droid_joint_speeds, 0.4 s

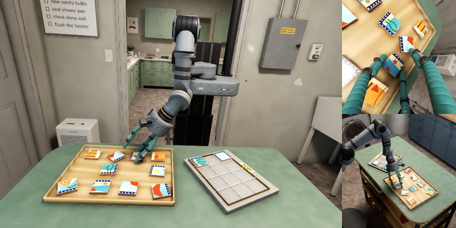R joints 56 -50 59 116 106 -41 91, 456 -336 36, -3 -58 -82, -4 -82 58, 76. Torso joints 869. Base. Camera 1117 -240 475, -93 6 -37, 4 100 6

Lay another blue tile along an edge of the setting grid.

[0.00, -0.01, 0.00, 0.01, 0.00, 0.00, 0.01, 0.51, 0.000, 0.000, 0.000, 0.000]
